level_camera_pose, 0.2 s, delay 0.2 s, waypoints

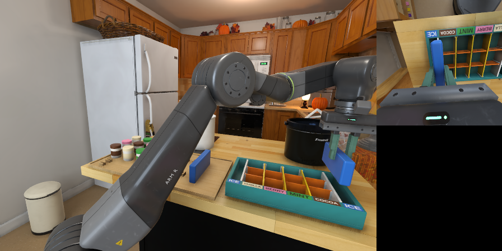R 425 186 478, 0 100 1, -92 -1 40, 24. Base. Camera 337, 0 22 98, 100 -2 0
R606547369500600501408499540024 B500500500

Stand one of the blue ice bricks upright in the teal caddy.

R609553368500600500409500541014
